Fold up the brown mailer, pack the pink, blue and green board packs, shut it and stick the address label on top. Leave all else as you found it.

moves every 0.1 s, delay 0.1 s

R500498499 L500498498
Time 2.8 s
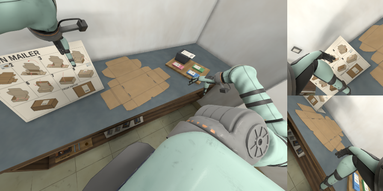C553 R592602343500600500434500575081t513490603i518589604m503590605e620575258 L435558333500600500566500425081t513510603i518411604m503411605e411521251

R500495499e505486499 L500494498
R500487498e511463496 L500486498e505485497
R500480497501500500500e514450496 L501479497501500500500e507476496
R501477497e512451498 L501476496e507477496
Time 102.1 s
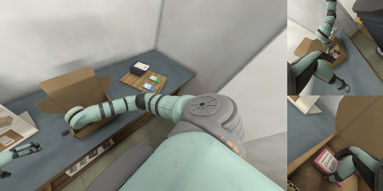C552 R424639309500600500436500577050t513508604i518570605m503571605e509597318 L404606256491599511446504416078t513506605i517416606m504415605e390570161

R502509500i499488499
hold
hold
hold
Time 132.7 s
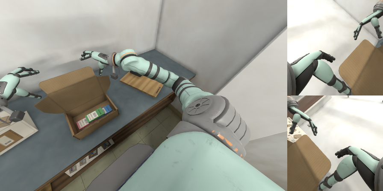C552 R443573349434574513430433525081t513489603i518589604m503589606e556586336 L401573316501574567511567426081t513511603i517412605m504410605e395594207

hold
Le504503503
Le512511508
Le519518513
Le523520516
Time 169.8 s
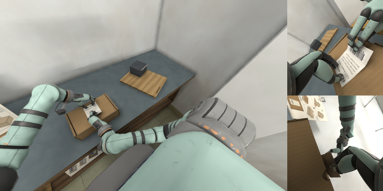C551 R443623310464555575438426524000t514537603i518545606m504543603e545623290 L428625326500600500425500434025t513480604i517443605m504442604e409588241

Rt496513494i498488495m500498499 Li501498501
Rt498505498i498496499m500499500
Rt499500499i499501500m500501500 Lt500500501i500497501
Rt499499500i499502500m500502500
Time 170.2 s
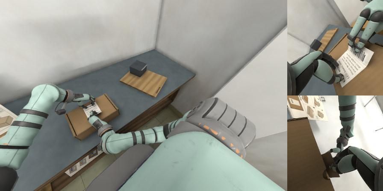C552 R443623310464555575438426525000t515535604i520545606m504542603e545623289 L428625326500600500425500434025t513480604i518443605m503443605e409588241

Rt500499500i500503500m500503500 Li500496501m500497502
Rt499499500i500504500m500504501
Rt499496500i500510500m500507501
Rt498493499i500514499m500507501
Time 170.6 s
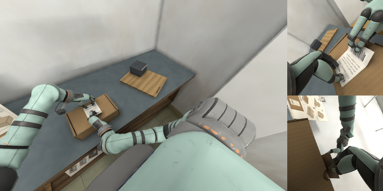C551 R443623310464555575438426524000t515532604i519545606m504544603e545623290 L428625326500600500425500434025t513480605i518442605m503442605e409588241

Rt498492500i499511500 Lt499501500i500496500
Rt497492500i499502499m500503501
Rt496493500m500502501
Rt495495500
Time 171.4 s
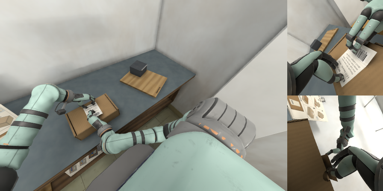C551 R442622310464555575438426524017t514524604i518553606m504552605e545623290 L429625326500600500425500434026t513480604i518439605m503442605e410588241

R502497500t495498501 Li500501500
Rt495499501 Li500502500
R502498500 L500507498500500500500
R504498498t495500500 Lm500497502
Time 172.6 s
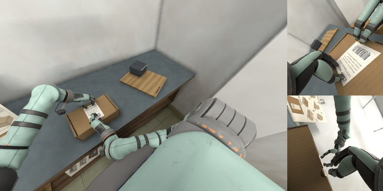C551 R447621305464555575438426524015t509525604i518552606m504552605e549624286 L428625326500600501425500433025t512480605i517443605m503442605e409588241

hold
Lt498501500
hold
R499499501
hold
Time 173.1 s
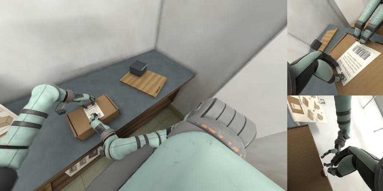C551 R447622305464555575438426524014t513526605i518552606m504552605e549624286 L428625326500600500425500433026t513480605i517442605m503442605e409588241

hold
Lt498501500
Lm499496501
hold
R508494503t500495500i500505500m500505500 L500506498
R523486507499500499500t500489500i500511500m500511500 L501505496500499499500m500496501
R533482515498500498500t500484500i500516500m500516500 L501504496500498499500i501500500
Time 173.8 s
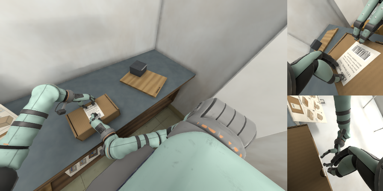C551 R448621306464555575438426524015t513526605i518553606m504553605e550624286 L429625326500600500425500433026t512480604i517442605m503441605e409588241

R535482525t500486500i500514500m500514500
R531484533496501500500 L504504494t501502500
R526485537490502502500 L509504489
R523485538487502504500t500498500 L512504485499500500500t504502501e501512488
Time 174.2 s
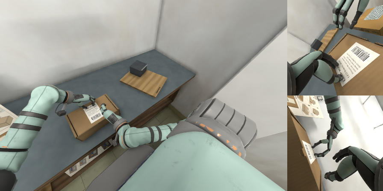C552 R462614315465559573436428528046t513510605i518569606m504569605e564620293 L429625324500600501427501432026t509479604i518442605m503439605e409589238

R522484538487502504500 L514504483m501499502
R522483538487502504500 L514504482t504501501
R522484538486502505500 L514504482t505501501
R522484538486502505500 L514504483t503500500m501499501
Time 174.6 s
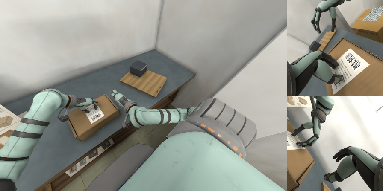C552 R472608332462571560441432543050t512508605i518570606m503571605e575608308 L435625318500600501427500432027t511481605i518442605m503440605e408594233

R522484538486502504500 L514503483t503499500
R517487529490501503500 L514503483
R508493513 L514503483
R502497501499501500500 L510503486
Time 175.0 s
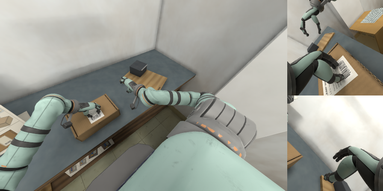C552 R481602347458578546446438557050t512508605i518570606m504571605e586591319 L441625312500600501427500432026t513481605i518442605m504441605e407596228

L504502491m500498501
R499499499500500500500 L501502496
hold
hold
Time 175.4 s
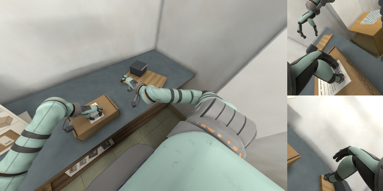C552 R482602348458579545447439558050t512508605i518570606m504571605e586590320 L444625309500600501427500432026t514480605i518442605m504441605e407598226

L494486493501498500500t500505500i500494500m499493501
L486471486503496499500t500512499i500489500m499485500
L476471478506494499500t499514500i500486500m500486499e483498473
L468480470508492498500m500492499e485505459
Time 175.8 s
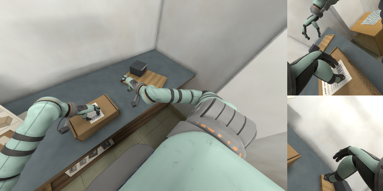C552 R482602348458579545447439558050t512508605i518570606m504571605e586590319 L441619306501600503429502430036t514484605i518437605m503435606e403596223

L464485467508490498500e487506453
L464486468508490498500e491504452
L464487468509490499500e494502452
L464487468509490499500e497501452
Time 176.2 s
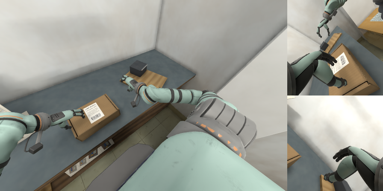C552 R482602348458579545447438558050t512508605i518570606m504571605e587590320 L426612294502599516439514422055t513495605i518427605m503427605e398598204

L464487468508490498500e500501454
L464486468508490498500e503500456
L463486468509490499500e506499457
L466488471508491499500e508499462
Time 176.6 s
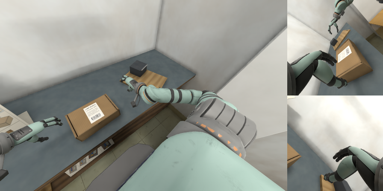C552 R482602348458579545447439558050t512508605i518570606m504571605e587590320 L410606281501596529452526416055t513495605i518427605m503427605e398598183

L479493481505494500500e506499478
R501499499 Le503500493
hold
hold
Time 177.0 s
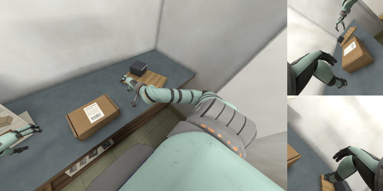C551 R482602348458579545447438558050t512508605i518570606m504571605e587590320 L401603274499593537460533414055t513495605i518427605m503427605e400598173

hold
hold
hold
L500498499
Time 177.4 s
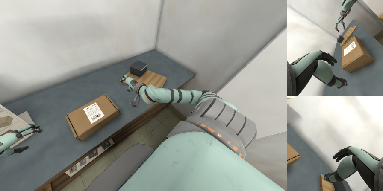C552 R482602348458579545447439558050t512508605i518570606m504571605e587590320 L401603273498593536460533414055t513495605i518427605m503427605e400598173

hold
hold
L501499499
hold
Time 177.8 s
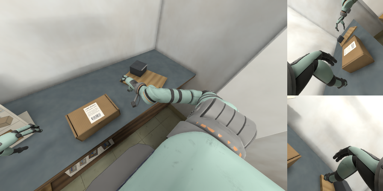C552 R482602348458579545447439558050t512508605i518570606m504571605e587590320 L401603273498593536460533414055t513495605i518427605m503427605e400598173

hold
hold
hold
hold
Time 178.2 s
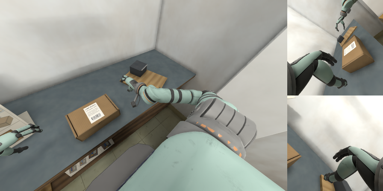C552 R482602348458579545447439558050t512508605i518570606m504571605e587590320 L401603273498593536460533414055t513495605i518427605m503427605e400598173

done
